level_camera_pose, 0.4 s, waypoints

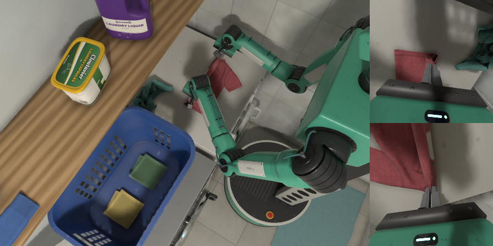R 166 1331 906, -17 98 11, -84 -20 51, 4. L 8 1329 651, -18 98 12, -84 -22 50, 3. Base. Camera 1403, -2 93 36, 100 2 0
R542833477483598511416480551004 L502832413482598512416478550003 B500500500

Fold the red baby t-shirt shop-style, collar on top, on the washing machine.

R541832476483598511416480551006 L502832413482598512416478550002
